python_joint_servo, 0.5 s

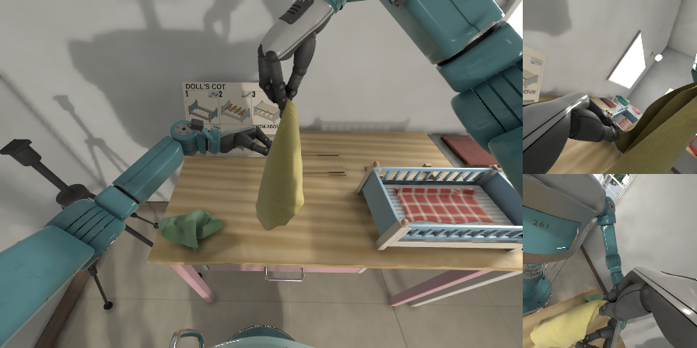R joints 97 16 -57 71 113 -101 -50, 456 -37 1238, 0 0 -100, -43 90 0, 0, tips 16 42 125, 21 51 126, 6 47 125. L joints 53 16 -44 63 118 -62 2, 509 -28 1063, -58 -79 -21, -80 60 -2, 0, tips 15 -45 125, 22 -51 126, 5 -47 126. Torso joints 366. Base. Head 0 49. Camera 127 0 1419, 66 0 -75, 0 -100 0
right.servo_j([1.689, 0.273, -1.001, 1.236, 1.968, -1.756, -0.874])
right.gripper.move(0.000)
right.move_thumb(0.016, 0.042, 0.125)
right.move_index(0.021, 0.051, 0.126)
right.move_middle(0.006, 0.047, 0.125)
left.servo_j([0.930, 0.280, -0.759, 1.104, 2.056, -1.089, 0.031])
left.gripper.move(0.000)
left.move_thumb(0.015, -0.045, 0.125)
left.move_index(0.022, -0.051, 0.126)
left.move_middle(0.005, -0.047, 0.126)
torso.move(0.366)
base.move(0.000, 0.000, 0.000)
head.move(-0.001, 0.849)

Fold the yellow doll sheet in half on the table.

right.servo_j([1.670, 0.252, -0.977, 1.293, 2.032, -1.837, -0.955])
right.gripper.move(0.001)
right.move_thumb(0.018, 0.072, 0.110)
right.move_index(0.019, 0.030, 0.116)
right.move_middle(0.005, 0.037, 0.119)
left.servo_j([1.189, 0.206, -0.840, 0.917, 1.961, -1.298, -0.073])
left.move_thumb(0.020, -0.084, 0.104)
left.move_index(0.018, -0.024, 0.112)
left.move_middle(0.006, -0.034, 0.117)
